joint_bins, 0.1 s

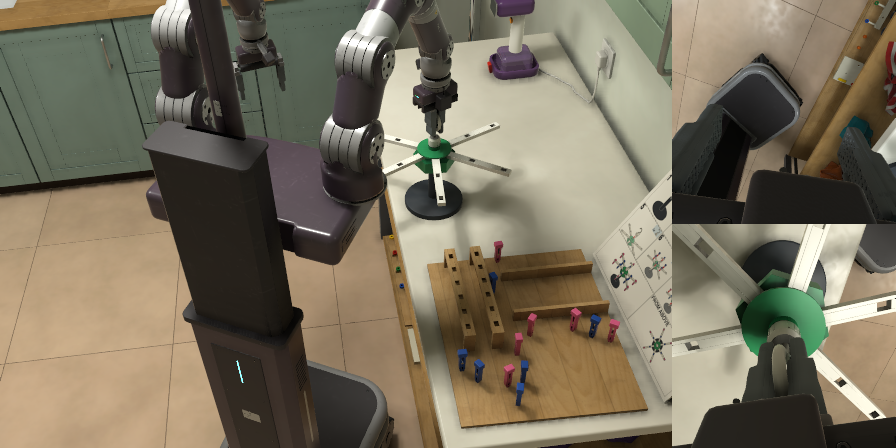R joints 7 25 27 98 0 31 122, 438 -233 234, -1 0 -100, -78 62 0, 11. L joints 5 16 26 105 0 34 35, 412 219 273, 0 0 -100, 64 -77 0, 94. Torso joints 833. Base. Camera -1031 -707 1363, 65 34 -68, 40 -91 -7

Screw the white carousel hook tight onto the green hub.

128 127 128 128 129 127 162 0 128 128 128 128 128 128 128 255 128 128 128 128
